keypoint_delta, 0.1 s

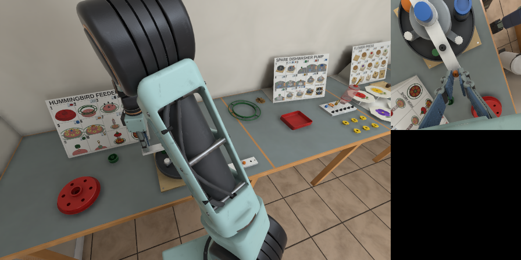R -205 539 447, 0 100 -1, 14 -1 -99, 15. Base. Camera 727, 0 71 70, 100 0 0

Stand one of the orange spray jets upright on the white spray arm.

R501500500496500532505500471 B500500500
